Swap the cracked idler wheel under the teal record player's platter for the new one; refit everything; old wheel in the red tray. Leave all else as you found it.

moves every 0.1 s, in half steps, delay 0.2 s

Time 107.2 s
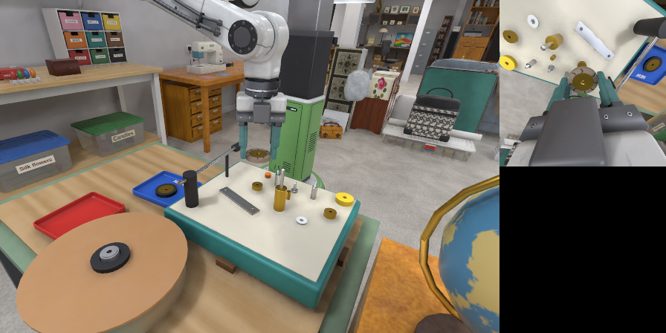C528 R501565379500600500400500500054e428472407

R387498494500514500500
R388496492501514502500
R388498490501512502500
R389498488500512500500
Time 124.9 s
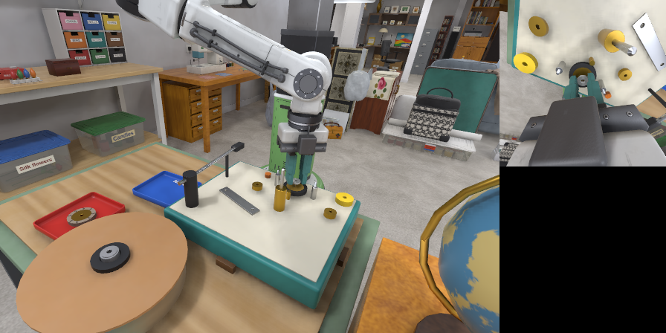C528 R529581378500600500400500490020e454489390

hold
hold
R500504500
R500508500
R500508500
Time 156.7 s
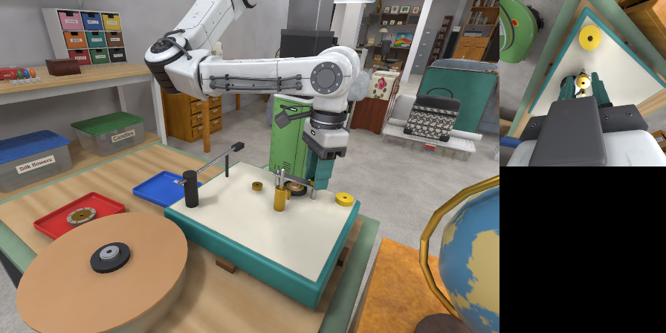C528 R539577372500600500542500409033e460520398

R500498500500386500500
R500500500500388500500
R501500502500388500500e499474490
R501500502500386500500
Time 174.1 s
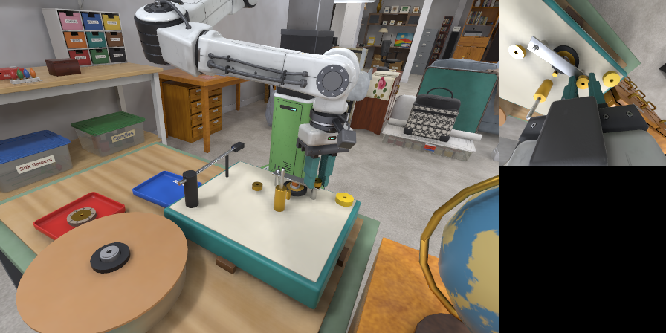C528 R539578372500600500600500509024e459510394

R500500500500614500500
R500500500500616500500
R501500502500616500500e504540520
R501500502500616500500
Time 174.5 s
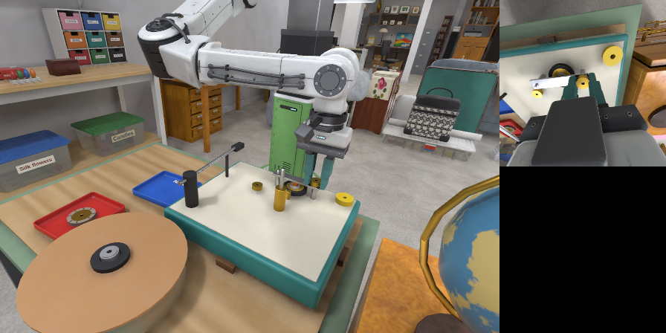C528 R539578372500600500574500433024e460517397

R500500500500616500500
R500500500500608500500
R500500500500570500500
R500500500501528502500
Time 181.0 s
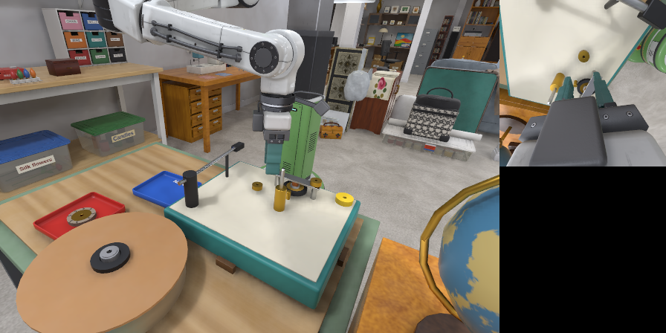C528 R512572379500600500472500596040e436493402

R477514505500406500500
R481518506501420502500
R487522504501448502500
R494522502500474500500
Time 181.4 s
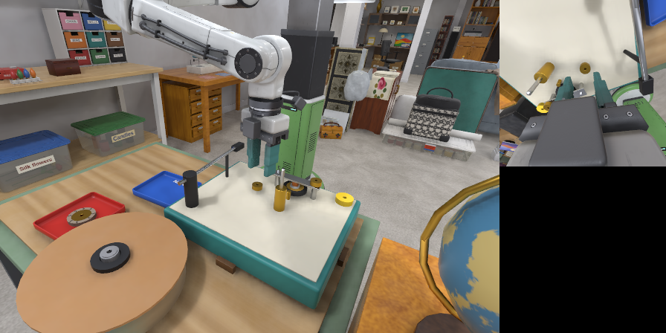C528 R508575380500600500424500565040e434489403

R498516501500490500500
R500510500
hold
hold
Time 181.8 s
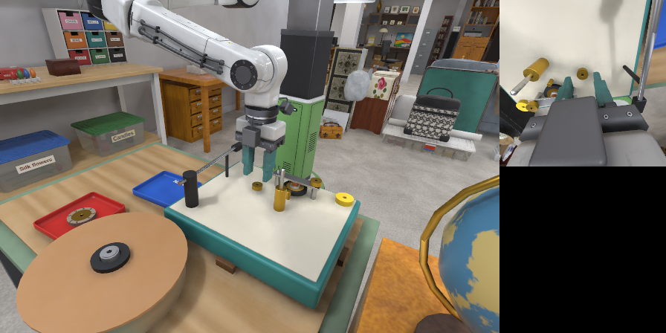C528 R507579380500600500416500555040e434490403

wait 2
R500506500
R500514500
R501524502e501524504
R501530502e501526504
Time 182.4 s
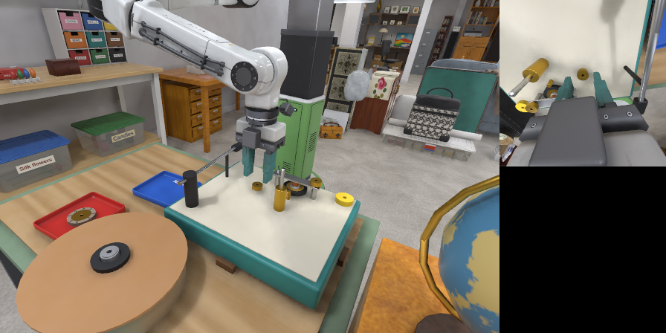C528 R507580380500600500416500555040e434491403

R500528500
R500520500
R501510502
R500504500
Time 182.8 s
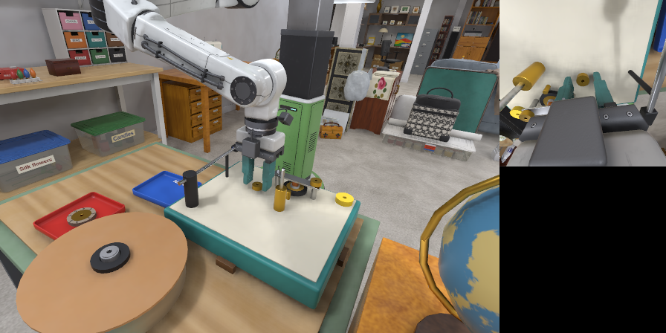C528 R507585380500600500416500555040e435496403

hold
R500500500500500500460
hold
hold
hold
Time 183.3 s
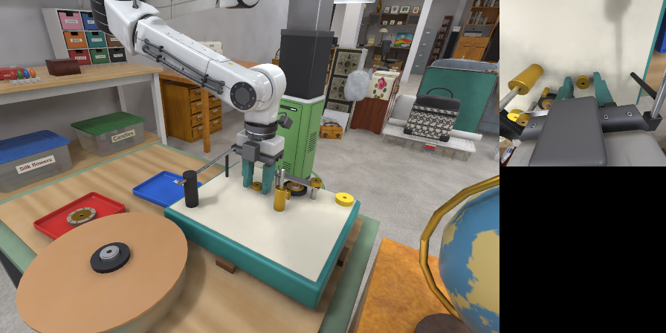C528 R507587380500600500416500555040e435496403

hold
hold
hold
hold
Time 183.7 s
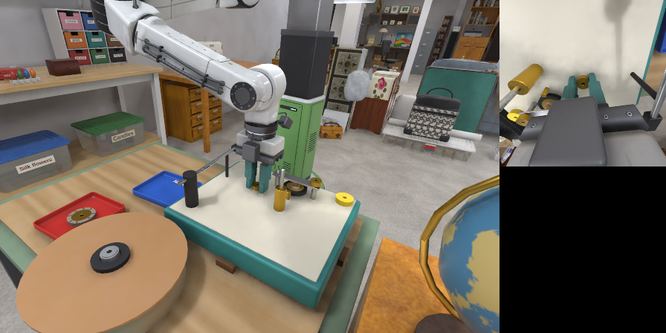C528 R507587380500600500416500555024e435496403

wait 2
R500484500
R503468501502496499500
R508448504502476499500
R512436505500452500500
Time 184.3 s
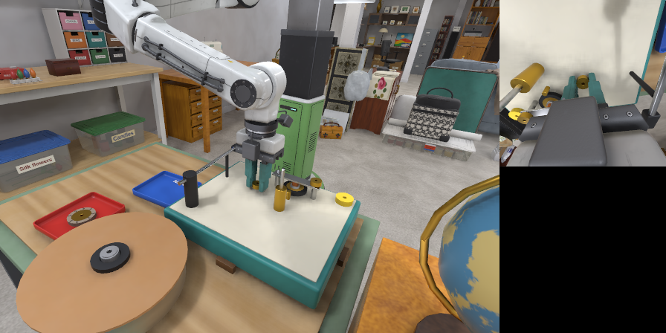C528 R508582380500600501415500552024e434494403

R520442508500424500500
R525458511500404500500
R527474512500394500500
R529482512500390500500
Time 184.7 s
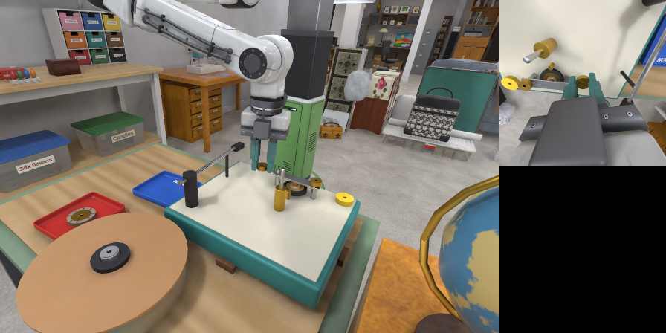C528 R512572382500600500400500497024e436484400

R526490510500392500500
R526494510500396500500
R522498510500410500500e517494488
R517504507500432500500
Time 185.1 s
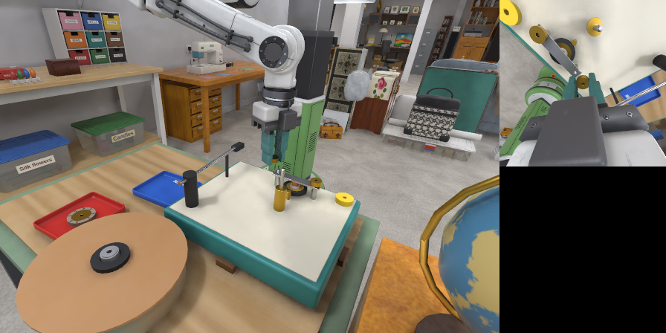C528 R518570384500600500430500429024e442479396

R509516503500460500500
R505526503500484500500
R501526502500496500500
R500520500
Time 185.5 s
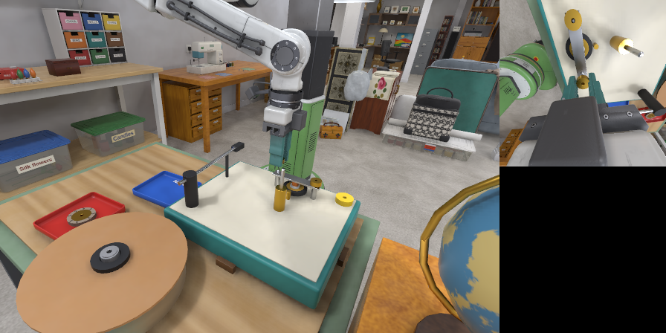C528 R519573385500600500450500413024e445481394

R500516500
R500514500
R500508500
hold
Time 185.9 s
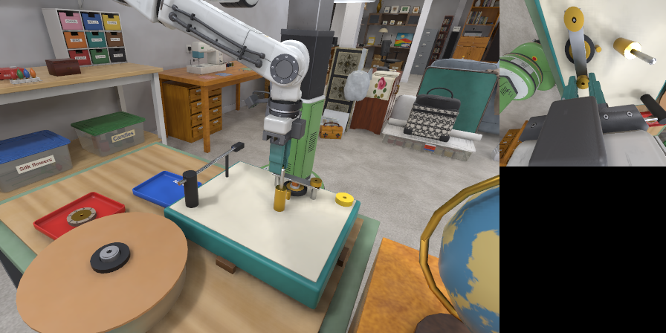C528 R519577385500600500450500413024e445483394

hold
R500502500500546500500
R500502500500592500500
R500502500500612500500
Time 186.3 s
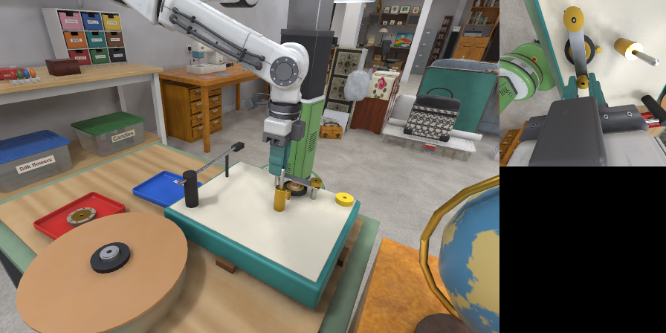C528 R519577385500600500441500419024e445484394

R500502500500614500500e489532510
R500502500500614500500
R500502500500614500500
R500502500500614500500
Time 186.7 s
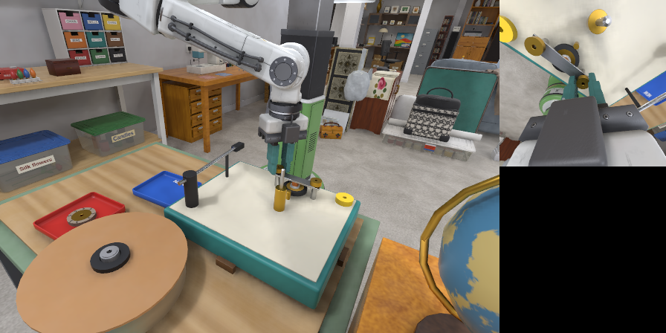C528 R519577385500600500401500487024e443490396

R500502500500614500500
R500502500500614500500e490536514
R500502500499616498500
R500502500499616498500
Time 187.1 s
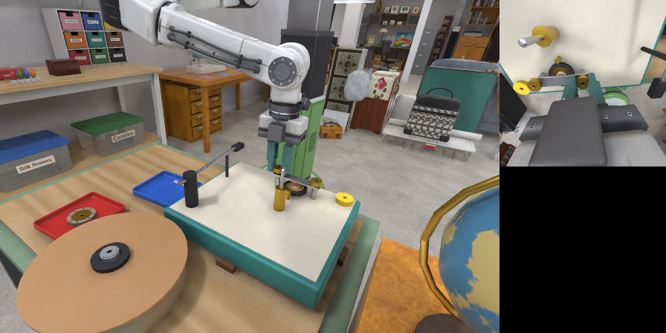C528 R519577385500600500423500563024e441496398

R500502500500614500500
R500502500500614500500e495544518
R500502500500614500500
R500502500500614500500
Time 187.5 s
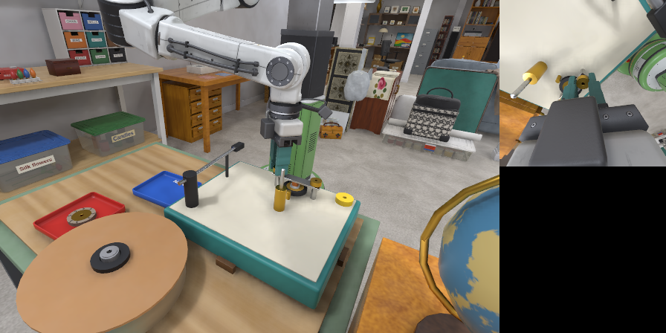C528 R519577385500600500504500600024e440503402

R500502500500616500500
R500502500500616500500e499546521
R500502500500614500500
R500502500500614500500
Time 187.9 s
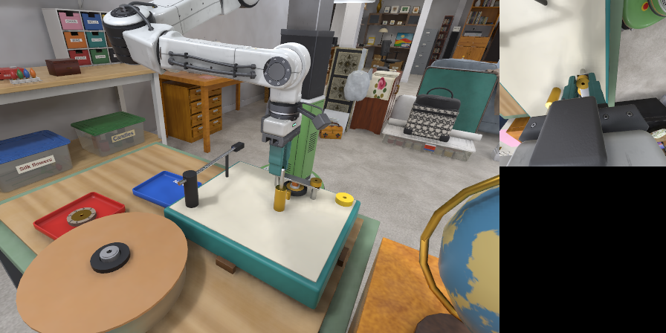C528 R519577385500600500569500572024e440512405

R500502500500614500500e507552527
R500502500500616500500
R500502500500616500500
R500502500500614500500
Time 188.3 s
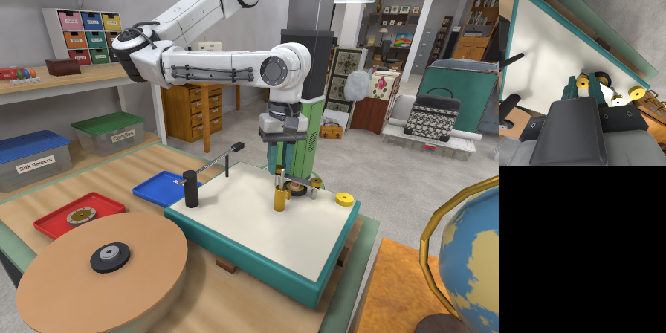C528 R519577385500600500600500499024e441522411

R500502500500614500500e507530517
R500502500500614500500e506520511
R500502500500614500500e502510506
R500502500500614500500
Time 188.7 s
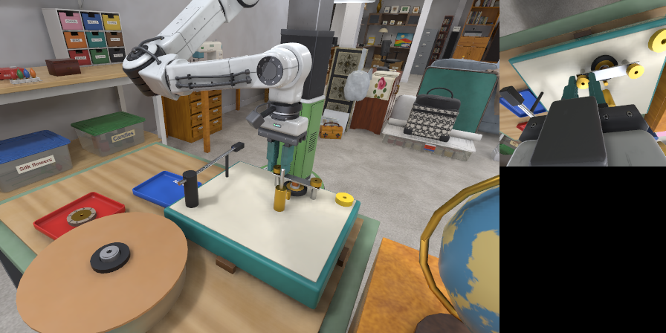C528 R519577385500600500560500420024e443529414

R498502501500608500500
R498502501500570500500
R498502501500528500500
hold
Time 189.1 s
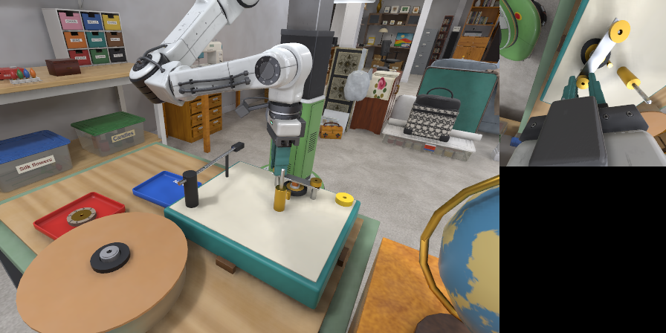C528 R519577385500600500505500400024e445534417

hold
R500498500500500500510
R500496500500494500500
R500496500500456500500e481454473
R498496501500416500500
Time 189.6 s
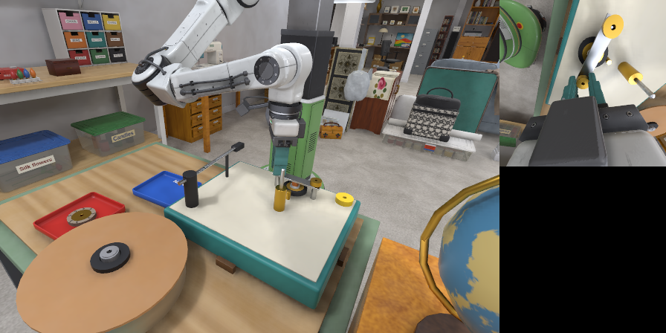C528 R519577385500600500503500400024e445534417

R498496501500396500500
R500498500500392500500
R502498499500394500500
R500500500500394500500
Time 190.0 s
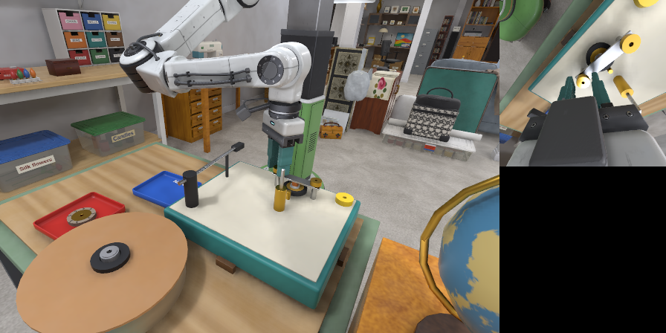C528 R519577385500600500566500425034e441522410

R500500500500392500500
R500500500500392500500
R500498500500392500500
R501498502500392500500
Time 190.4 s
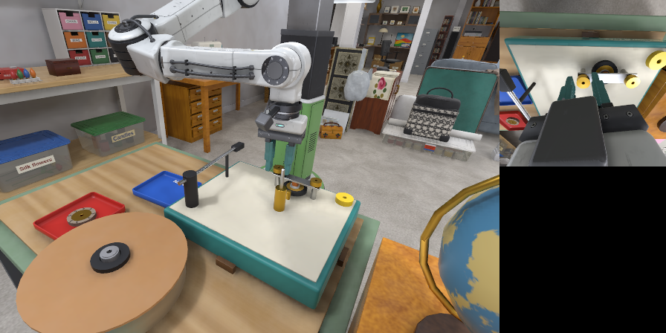C528 R519577385500600500598500483034e440512405

R501500502500392500500
R500500500502392499500
R500498500502394499500
R500498500500394500500e503470489
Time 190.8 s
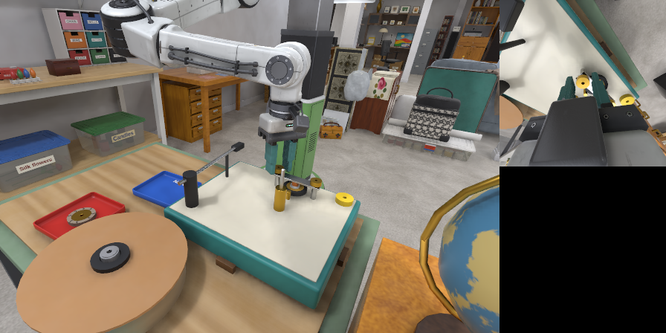C528 R519577385500600500582501557034e440503401

R500500500499392498500
R500500500500392500500
R500498500500392500500
R501498502500392500500
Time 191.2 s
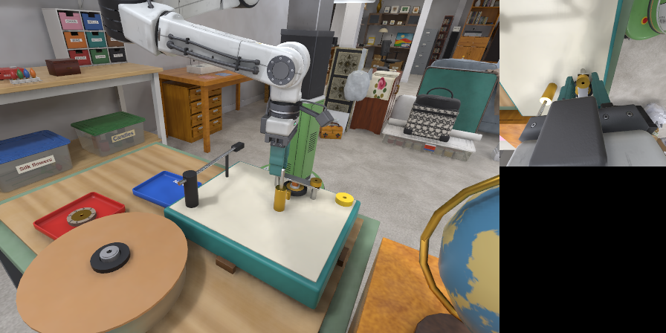C528 R519577385500600500518500598034e441496399

R500500500500392500500
R500500500500392500500e506482494
R500500500500392500500e499492498
R500500500500394500500
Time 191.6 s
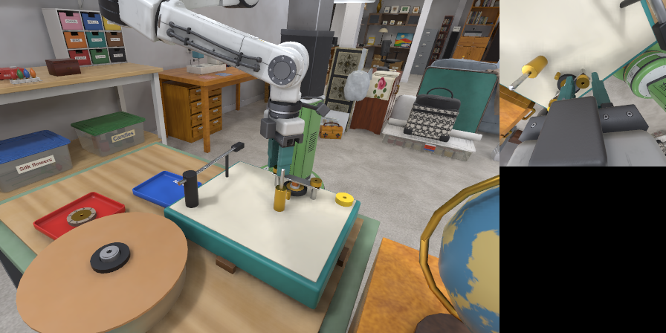C528 R519577385500600500436500577034e443490397

R500500500500394500500
R500498500500392500500e510478493
R500498500500392500500
R501500502500392500500
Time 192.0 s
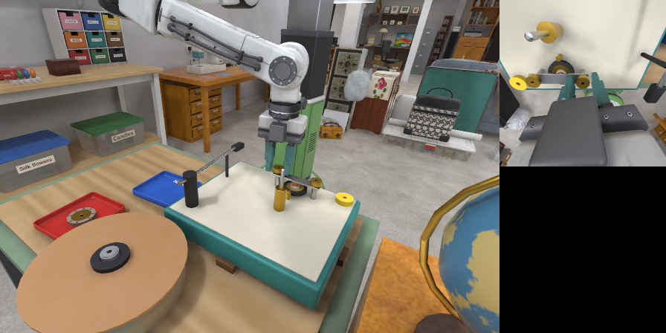C528 R519577384500600500402500520034e444487395

R500500500501392502500
R500498500501400502466
R500500500500436500500
R501502502499482498500
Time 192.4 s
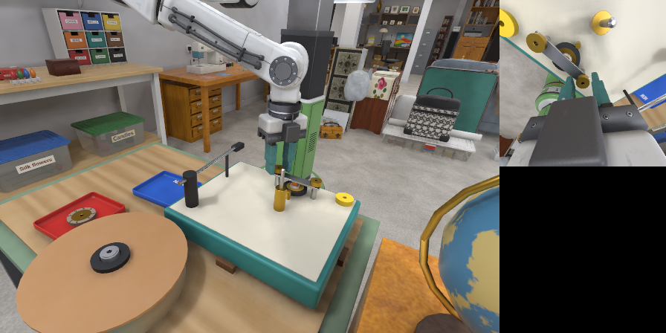C528 R519577385500600500421500438034e446482394

R501502502500540500500e493516504
R500500500500586500500
R500500500500610500500
R500500500500614500500
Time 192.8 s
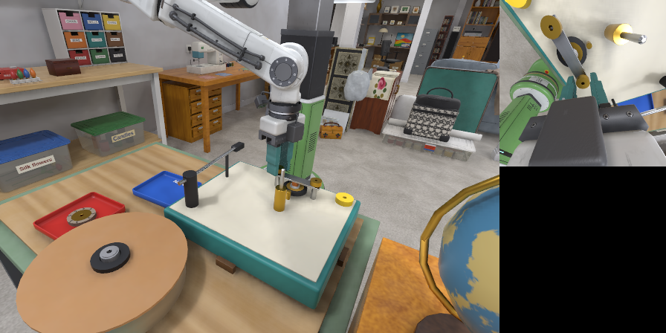C528 R519577385500600500411500455024e445484394

R500500500500614500500
R500500500500614500500
R500500500500614500500e489534512
R500500500500612500500
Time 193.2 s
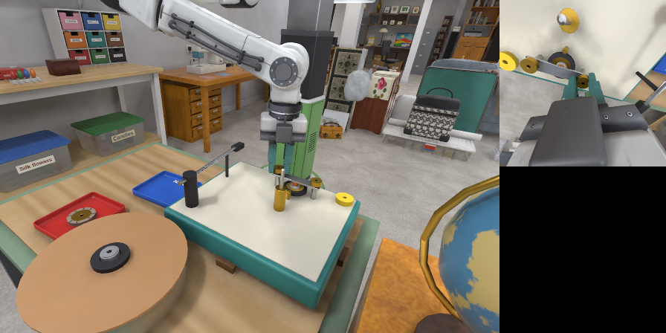C528 R519577385500600500403500525024e443489396

R500500500500612500500
R500500500500614500500
R498500501500614500500
R498500501500614500500
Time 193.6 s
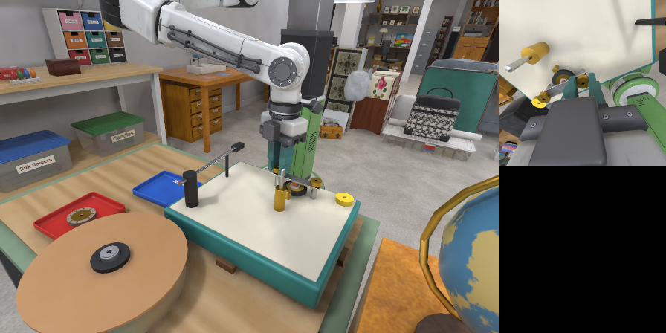C528 R520577385500600500452500588024e442495398

R498500501500614500500
R498500501500612500500e493540517
R498500501500612500500
R498500501500614500500
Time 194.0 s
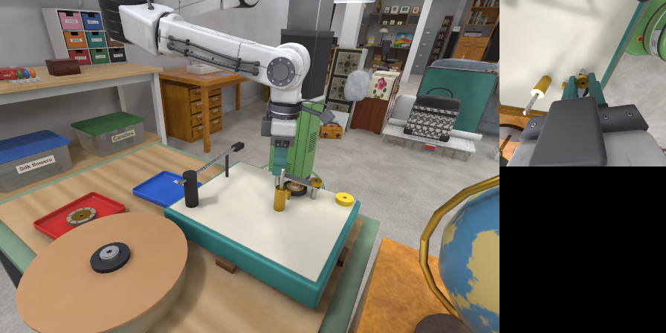C528 R520577385500600500541500591024e440502401

R498500501500614500500
R498500501500614500500
R499500503500614500500e501548523
R499500503500612500500
